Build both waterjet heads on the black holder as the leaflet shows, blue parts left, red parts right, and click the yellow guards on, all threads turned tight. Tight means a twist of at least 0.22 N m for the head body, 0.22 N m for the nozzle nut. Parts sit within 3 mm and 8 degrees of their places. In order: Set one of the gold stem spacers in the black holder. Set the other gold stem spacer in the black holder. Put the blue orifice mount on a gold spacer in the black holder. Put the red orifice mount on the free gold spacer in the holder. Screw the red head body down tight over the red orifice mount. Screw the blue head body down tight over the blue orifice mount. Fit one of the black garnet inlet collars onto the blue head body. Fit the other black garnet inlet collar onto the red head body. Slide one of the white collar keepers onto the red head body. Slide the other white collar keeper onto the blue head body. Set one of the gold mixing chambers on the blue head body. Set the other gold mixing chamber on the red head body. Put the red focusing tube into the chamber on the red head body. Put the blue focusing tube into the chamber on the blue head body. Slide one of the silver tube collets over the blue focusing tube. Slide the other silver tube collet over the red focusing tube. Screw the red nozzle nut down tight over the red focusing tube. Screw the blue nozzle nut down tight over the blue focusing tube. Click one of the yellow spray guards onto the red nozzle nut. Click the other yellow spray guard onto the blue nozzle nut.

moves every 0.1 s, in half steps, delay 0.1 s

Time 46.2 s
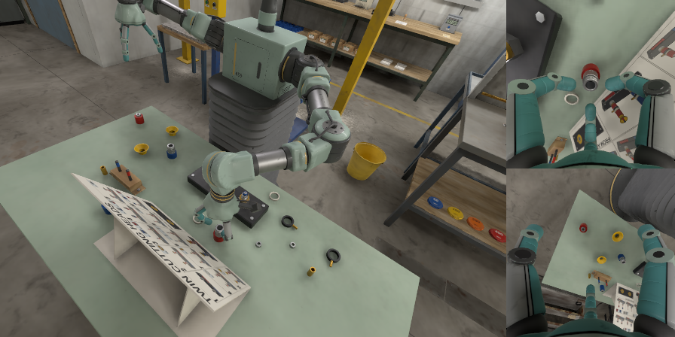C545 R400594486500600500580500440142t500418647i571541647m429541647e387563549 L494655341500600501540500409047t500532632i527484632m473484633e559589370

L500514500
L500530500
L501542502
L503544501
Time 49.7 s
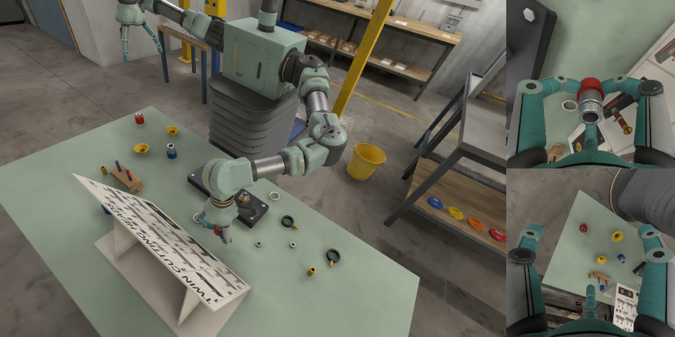C545 R401594486500600500580500440142t500418647i571541647m429541647e387563549 L494660341500600500540500408032t500524632i521489632m479489632e558592370

L489470559500464500500
L482454587500446500500
L477448604500436500500
L474444612500430500500
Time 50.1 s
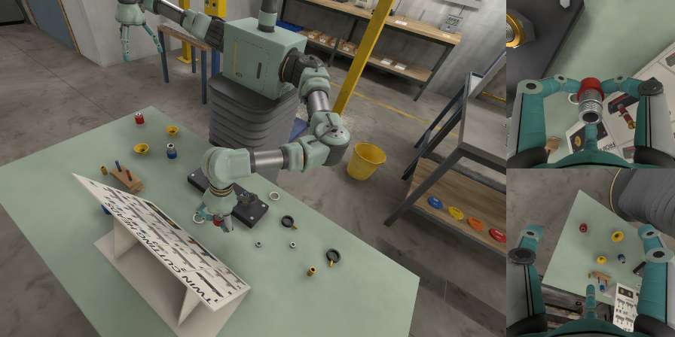C545 R401594486500600500580500440142t500418647i571541647m429541647e387563549 L492656349500600500556500417032t500524632i521489632m479489632e560591370

L475444614502430499500
L474444612502430499500
L474444612502428499500
L474446612500428500500
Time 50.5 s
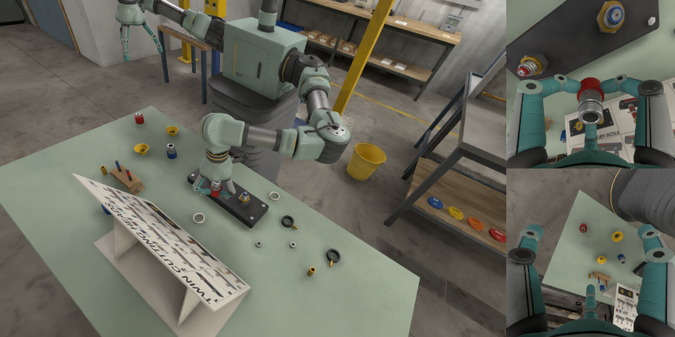C545 R401594486500600500580500440142t500418647i571541647m429541647e387563549 L487646369500600500586500448032t500524632i521489632m479489632e558589370

L477452608500430500500
L483480589503440501500
L487510564503452501500
L496522534503470501500
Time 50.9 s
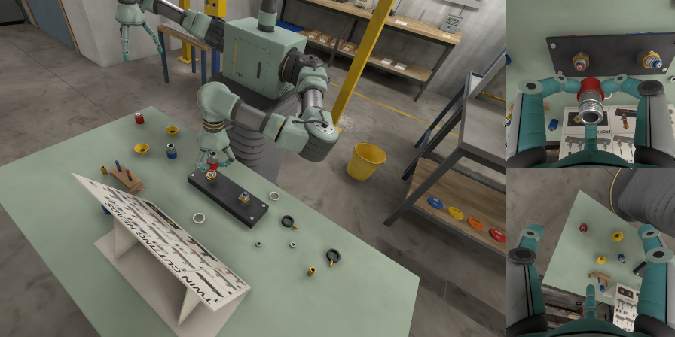C545 R400594486500600500580500440142t500418647i571541647m429541647e387563549 L483639389500600499599500489032t500524632i521489632m479489632e550590370

hold
hold
hold
hold
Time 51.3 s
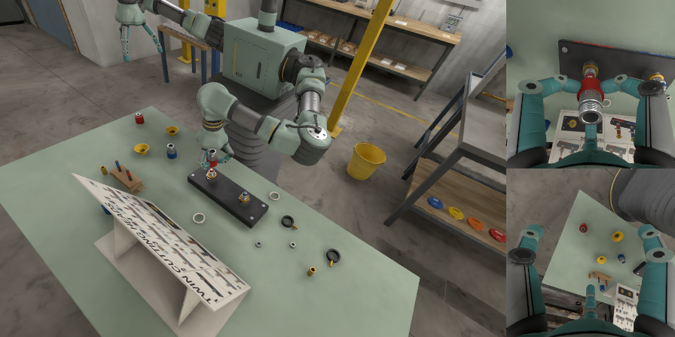C545 R400594486500600500580500440142t500418647i571541647m429541647e387563549 L482642393500600500600500502032t500524632i521489632m479489632e548594371

L501504502
L501512502
L501518502
L503518501
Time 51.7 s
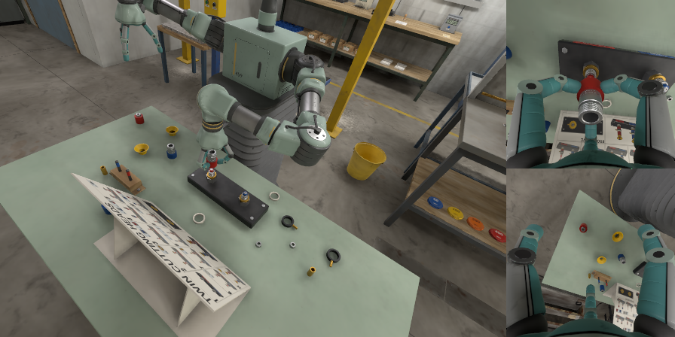C545 R400594486500600500580500440142t500418647i571541647m429541647e387563549 L482643393500600500600500502032t500524632i521489632m479489632e548595371

L504518503
L504520503t500485491i479510485m520511486
L502524504
L501528502
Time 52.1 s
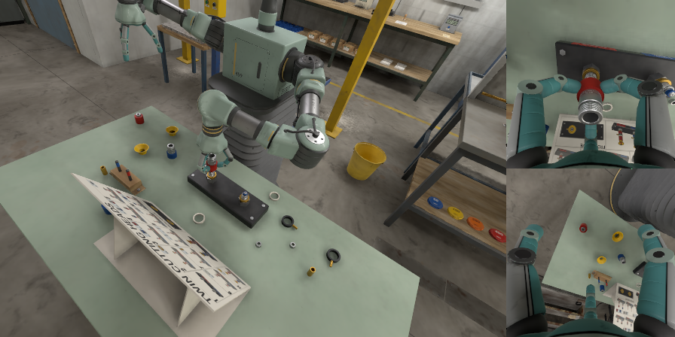C545 R400594486500600500580500440142t500418647i571541647m429541647e387563549 L482648393500600500600500502032t500524632i521488632m479489632e548597371

L501528502
L503524501
L504520503
L504518503
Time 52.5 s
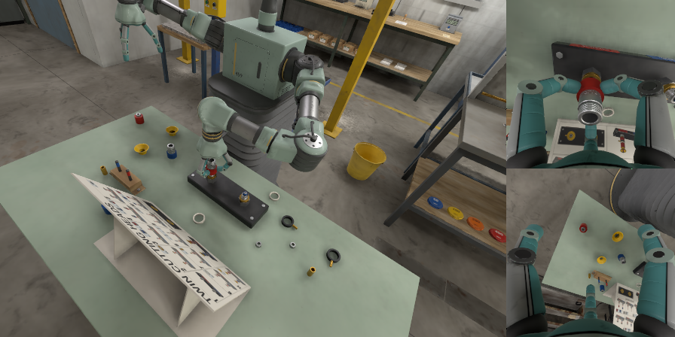C545 R400594486500600500580500440142t500418647i571541647m429541647e387563549 L481652393500600500600500502032t500524632i521488632m479489632e548601372

L501512502
hold
hold
hold
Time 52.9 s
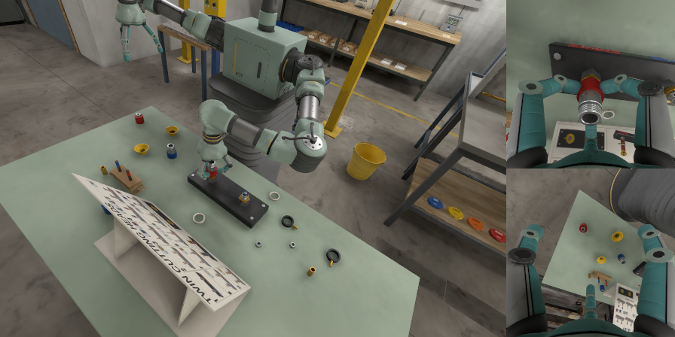C545 R401594486500600500580500440142t500418647i571541647m429541647e387563549 L482654393500600500600500502032t500524631i520488632m479489632e549602372

hold
L502504504500546500500
L502504504500592500500
L502504504500626500500
L502504504500632500500
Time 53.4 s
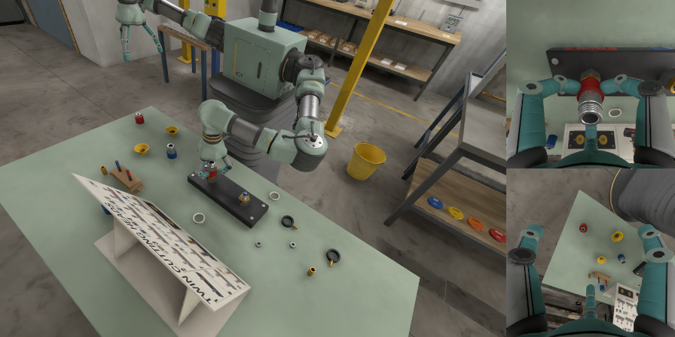C545 R401594486500600500580500440142t500418647i571541647m429541647e387563549 L482654393500600500599500488032t500524631i520488632m479489632e549600371

L502504504500634500500
L502504504500634500500
L502504504500634500500
L502504504500634500500
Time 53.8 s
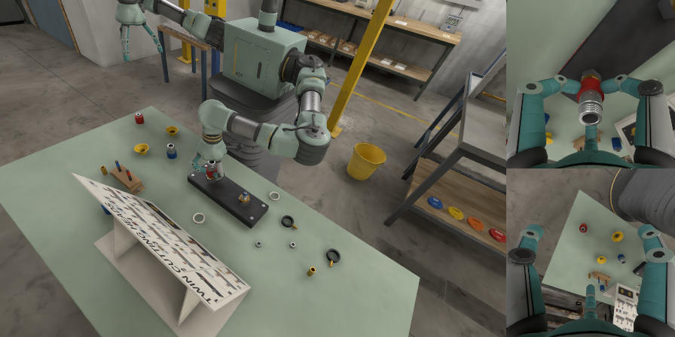C545 R401594486500600500580500440142t500418647i571541647m429541647e387563549 L482654393500600500551500414032t500524631i520488631m479489632e548593371

L502504504500634500500
L502504504500634500500
L502504504500634500500
L502504504500634500500
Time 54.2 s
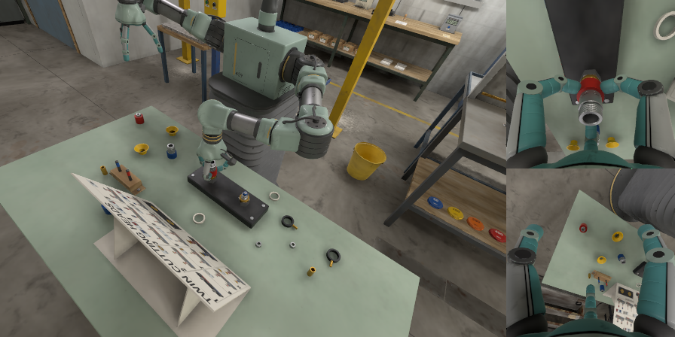C545 R401594486500600500580500440142t500418647i571541647m429541647e387563549 L482654393500600499471499404032t500524632i520488631m479489632e548587370

L502504504500634500500
L502504504500634500500
L502504504500634500500
L502504504500634500500
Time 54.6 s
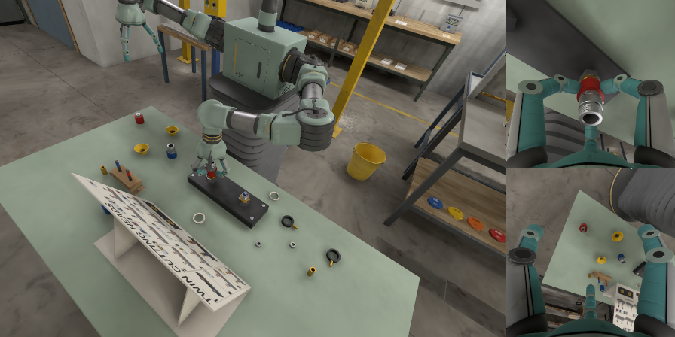C545 R401594486500600500580500440142t500418647i571541647m429541647e387563549 L482654393500600500410500457032t500524632i520488631m479489632e547581370

L502504504500634500500
L502504504500634500500
L502504504500634500500t500486491i480512485m522510486
L502504504500634500500
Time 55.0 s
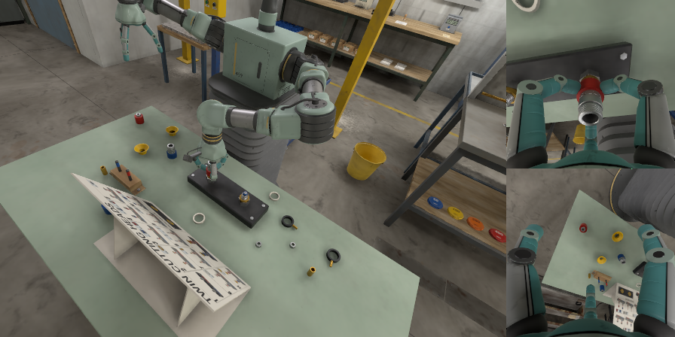C545 R401594486500600500580500440142t500418647i571541647m429541647e387563549 L482655393500600500407500537032t500523631i520488631m479489632e546576371

L502504504500634500500
L502504504500634500500
L502504504501634502500
L502504504501634502500
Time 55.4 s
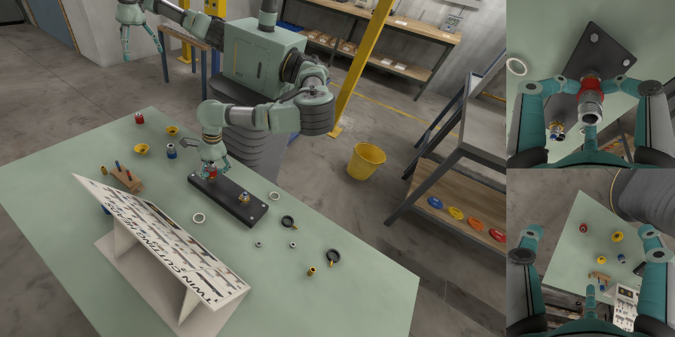C545 R401594486500600500580500440142t500418647i571541647m429541647e387563549 L482655393500600500455500589032t500523631i520488631m479488632e544571372

L502504504501634502500
L502504504500634500500
L502504504500634500500
L502504504500634500500
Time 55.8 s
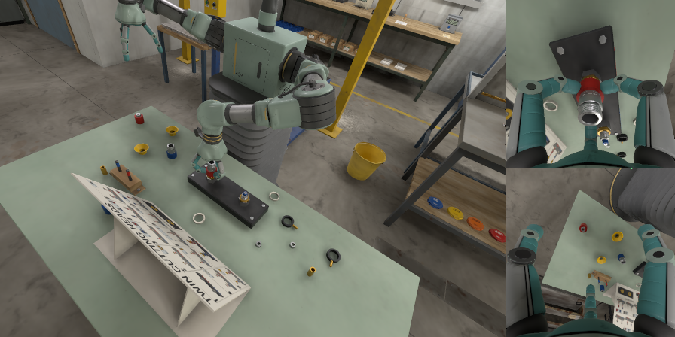C545 R401594486500600500580500440142t500418647i571541647m429541647e387563549 L482655393500600500545500589032t500523631i520488631m479488632e543567373

L502504504500634500500
L502504504500626500500e485482506
L502502504500588500500
hold
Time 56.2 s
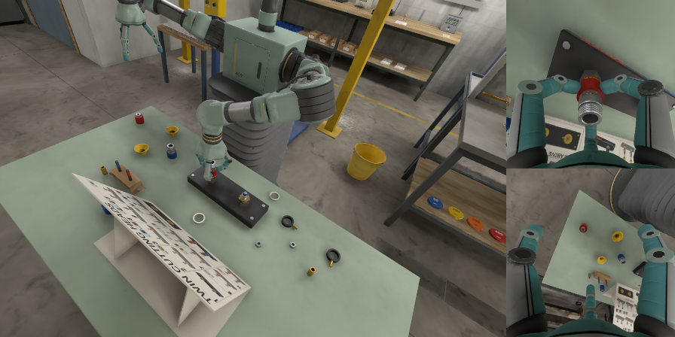C545 R401594486500600500580500440142t500418647i571541647m429541647e387562549 L482655393500600500596500529032t500524631i520488631m479489632e541563374

L502502504502514499500
hold
hold
hold
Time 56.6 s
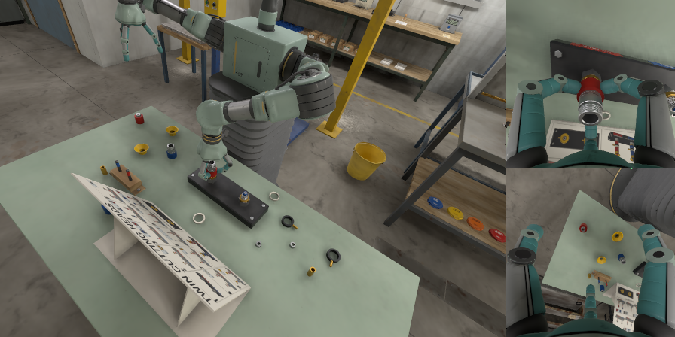C545 R401594486500600500580500440142t500418647i571541647m429541647e387562549 L482655393500600500600500509032t500524631i520488631m479489632e541562374

L502504504501498502500t500489494i484509490m517508491
L502504504501496502500t500496498i494503497m506503497
L502504504500494500500t500501500i500499500m500500501
L502504504500486500500t500502500i502499500m498499500
L502502504500452500500t500504500i503498500m498499500
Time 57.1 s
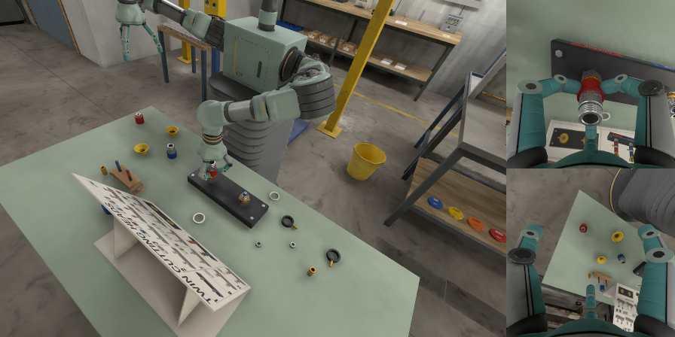C545 R401594486500600500580500440142t500418647i571541647m429541647e387562549 L482655393500600500599500511033t500524631i521488631m478488632e541562374

L504500503502414499500t500504500i503498500m498498500
L504498503502386499500m498499500
L503498501500378500500t500501500
L503498501500376500500
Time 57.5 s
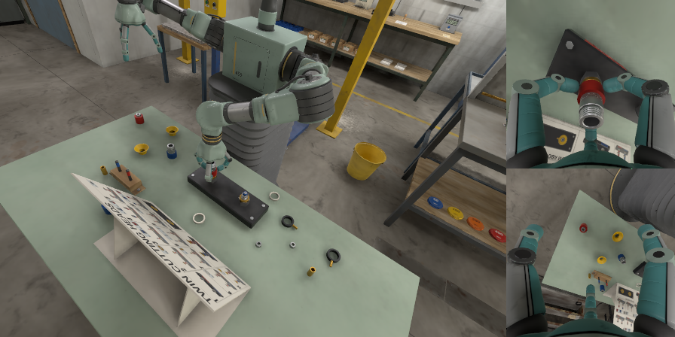C545 R400594486500600500580500440142t500418647i571541647m429541647e387562549 L481655393500600500585500553040t500529631i524486632m475487633e542565373

L503498501500376500500
L503498501500376500500
L503498501500376500500t500500501i501500501m500499500
L502498499500376500500
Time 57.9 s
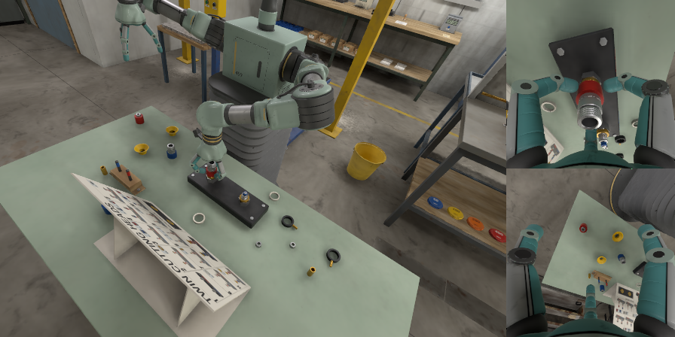C545 R400594486500600500580500440142t500418647i571541647m429541647e387562549 L482656393500600500524500597041t500529631i524486632m475487633e543569372

L504498500502374499500t500501501i501499501
L503498501500374500500
L503498501500376500500
L503498501500376500500
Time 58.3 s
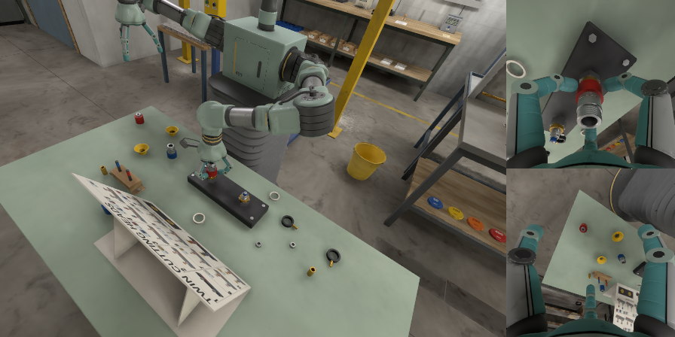C545 R400594486500600500580500440142t500418647i571541647m429541647e387562549 L482655393500600500457500590042t500529632i525486633m475486633e545573371

L503498501500376500500
L503498501500376500500
L503498501500376500500e504520498
L503498501502376499500
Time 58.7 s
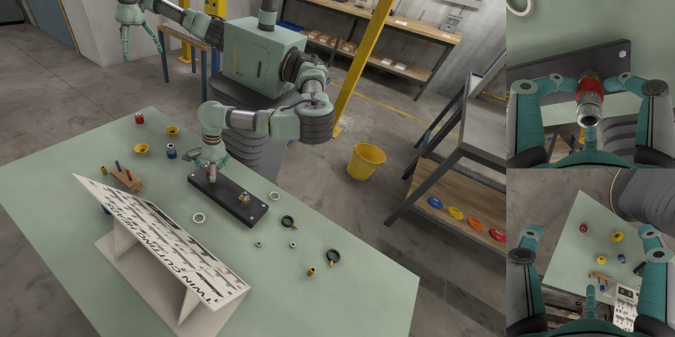C545 R400594486500600500580500440142t500418647i571541647m429541647e387562549 L481655393500600500403500525043t500530633i525485633m475486633e546578371

L503498501502376499500
L503498501502376499500
L503496501499376498500
L503498501499376498500
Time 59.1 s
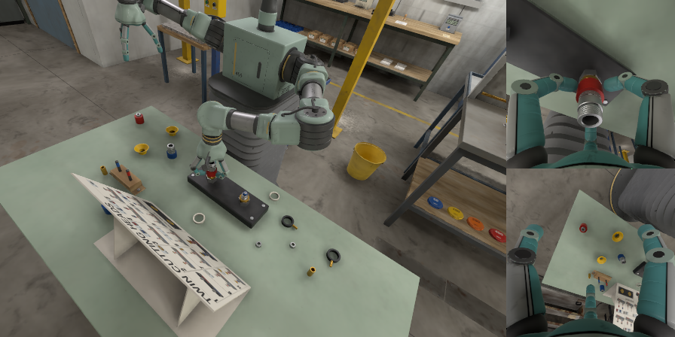C545 R400594486500600500580500440142t500418647i571541647m429541647e387563549 L482655393500600501414500449043t500530633i525485633m475486633e547582370

L503498501500376500500
L503498501500376500500
L503498501500376500500
L503498501500376500500
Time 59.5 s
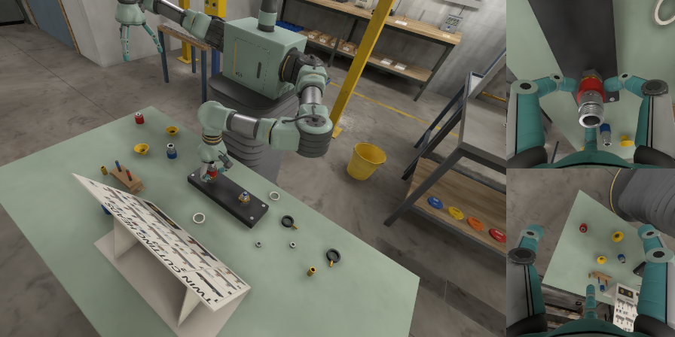C545 R400594486500600500580500440142t500418647i571541647m429541647e387562549 L482655393500600500474500403043t500530633i525485633m475486633e548587370

L503498501500376500500
L503498501500376500500
L502498499500376500500
L502498499500376500500
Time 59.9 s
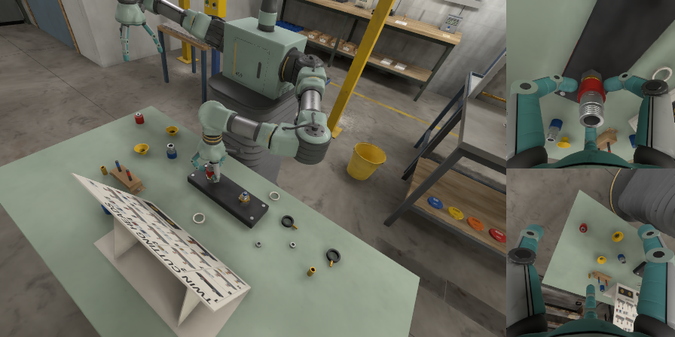C545 R400594486500600500580500440142t500418647i571541647m429541647e387562549 L482655393500600500550500413043t500530633i525485633m475486633e548593371

L503498501500376500500
L503498501502376499500
L503498501502382499500
L503498501500418500500
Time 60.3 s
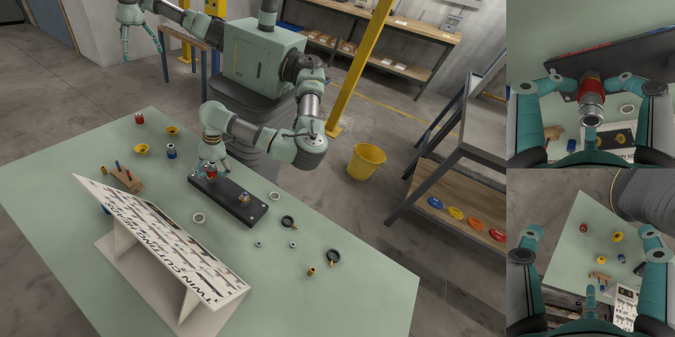C545 R400594486500600500580500440142t500418647i571541647m429541647e387562549 L482655393500600500596500473043t500530633i525485633m475486633e549600371

hold
L503498501500490500500
hold
hold
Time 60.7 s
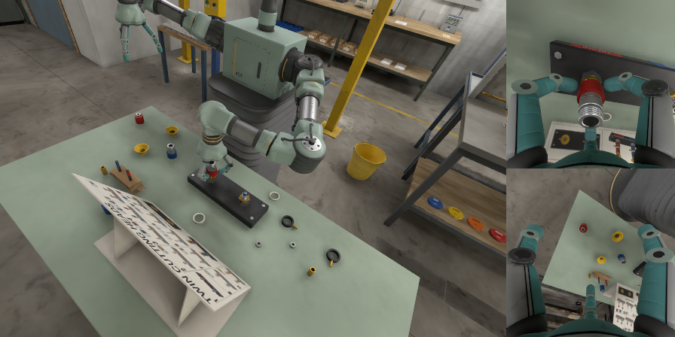C545 R400594486500600500580500440142t500418647i571541647m429541647e387562549 L482655393500600500600500509043t500530633i525485633m475486633e549603372

L503498501500502500500t500495500i497502500m504502500
L503498501500504500500t500494500i496503500
L503498501500506500500i496503500m504502500
L503498501500514500500t500496500i496503500m501500500
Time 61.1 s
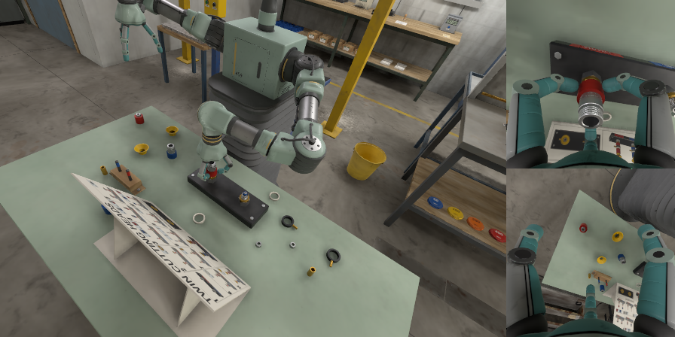C545 R400594486500600500580500440142t500418647i571541647m429541647e387562549 L482655393500600500600500508037t500526633i523486633m477487633e548603372

L503498501498548501500t500502500i496503500
L501498502498586501500t500499499i496502498m505503498
L503498501500614500500t500493495i489506492m513508492
L503498501500622500500t500488493i486509489m517510489
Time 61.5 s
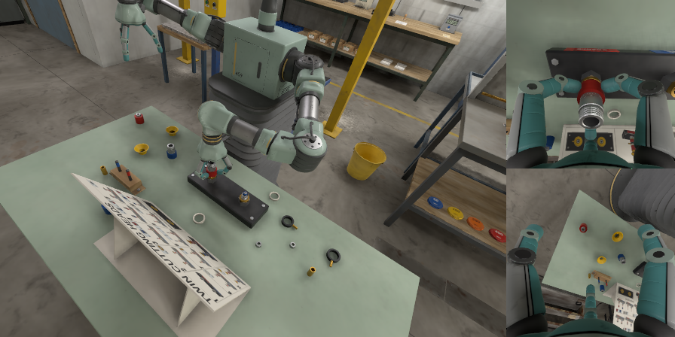C545 R400594486500600500580500440142t500418647i571541647m429541647e387562549 L482655393500600500600500490035t500525633i520488633m477487633e548601372

L503498501501624502500m515509490
L503496501501624502500i487508491
L503496501501626502500m514509491
L501496502500626500500
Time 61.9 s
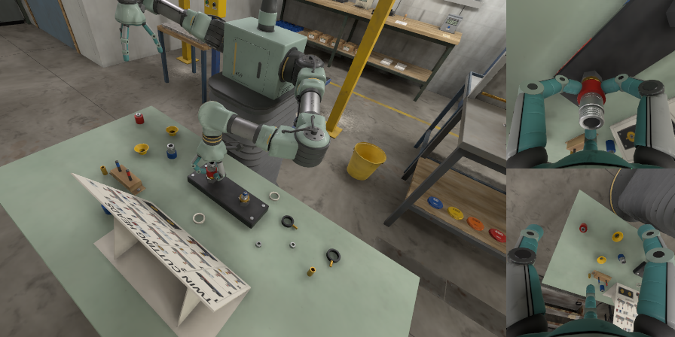C545 R400594486500600500580500440142t500418647i571541647m429541647e387562549 L482656393500600500566500425032t500525632i519489632m479488632e548595371

L501496502500624500500
L501496502500624500500
L501496502501624502500t500487493i485509490m516511489
L499496503501626502500t500486492i483511488m518512487
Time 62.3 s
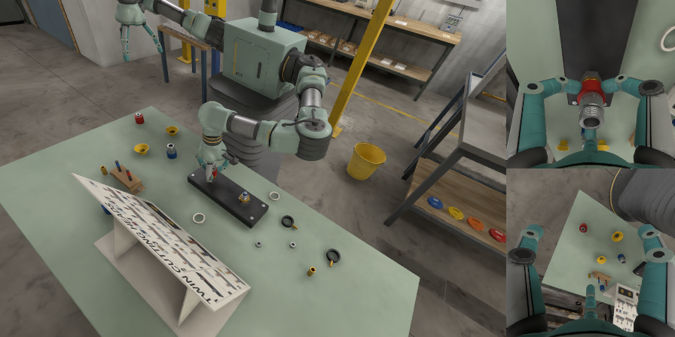C545 R401594486500600500580500440142t500418647i571541647m429541647e387562549 L482656393500600500484500401032t500525632i519489632m479488632e548588370

L499496503501626502500t500484491i481512486m519513485
L499496503498626501500
L500496504498624501500
L500496504500624500500m519514485
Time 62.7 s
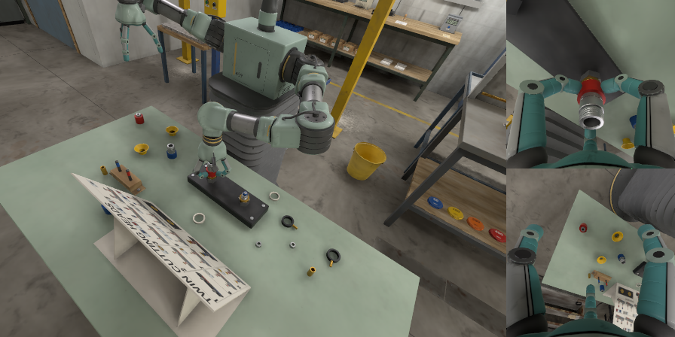C545 R401594486500600500580500440142t500418647i571541647m429541647e387562549 L482656393500600500419500442032t500525632i520489632m480487632e547583370

L500496504500624500500
L500496504500626500500
L500496504501626502500
L500496504500624500500
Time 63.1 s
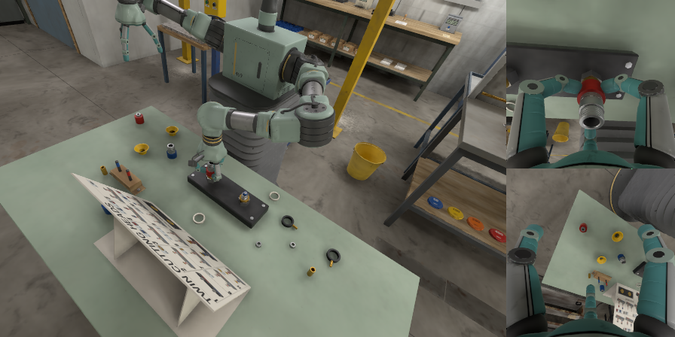C545 R401594486500600500580500440142t500418647i571541647m429541647e387562549 L482656393500600500401500515032t500525632i520489632m480487632e546578371

L501496506500624500500e487470505
L501496506500624500500
L503496505500626500500m518515485
L503496505501626502500
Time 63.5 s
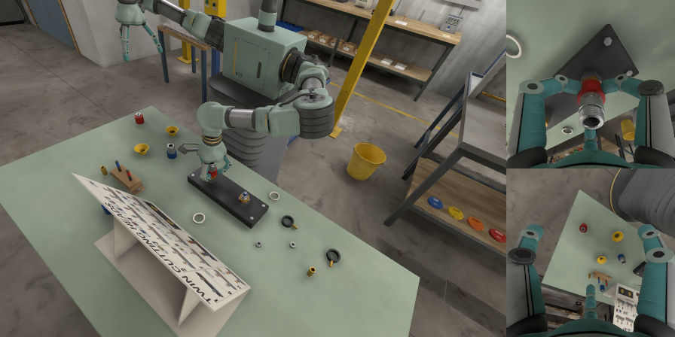C545 R400594486500600500580500440142t500418647i571541647m429541647e387562549 L482656393500600500433500574032t500524632i520489632m480487632e544573372

L503496505501626502500
L503496505500624500500
L503498505498624501500
L505498504498624501500
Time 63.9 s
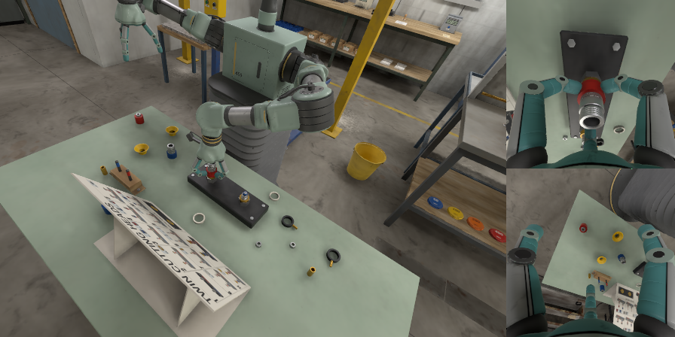C545 R400594486500600500580500440142t500418647i571541647m429541647e387562549 L481656393500600500515500599032t500524632i519489632m479488632e543569372

L505498504501626502500
L505498504500624500500
L504498503500624500500
L504498503500618500500
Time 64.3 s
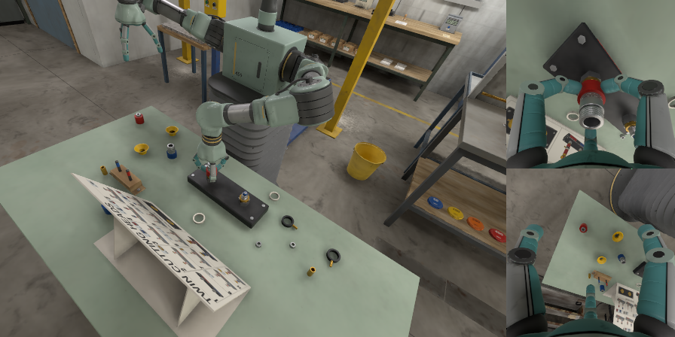C545 R400594486500600500580500440142t500418647i571541647m429541647e387562549 L481656393500600500580500560032t500524632i519488632m479488632e542565373

L504498503501582502500
L504498503501540502500t500484490i483513486m519515485
hold
L503498501500502500500
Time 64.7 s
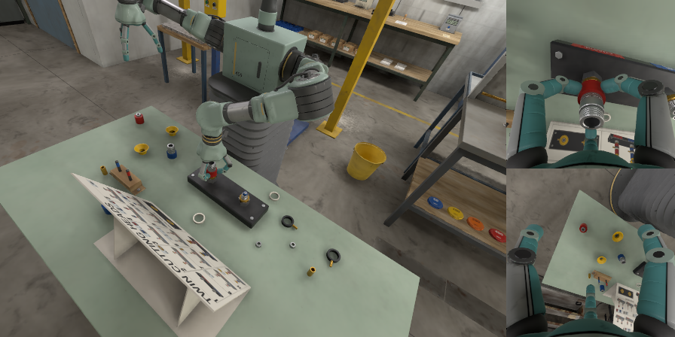C545 R400594486500600500580500440142t500418647i571541647m429541647e387562549 L481656393500600500600500509031t500525632i518488632m479488632e541563374

hold
hold
L503496501500498500500t500488493i487511490m515511489
L503496501500494500500t500496498i495504497m506504497
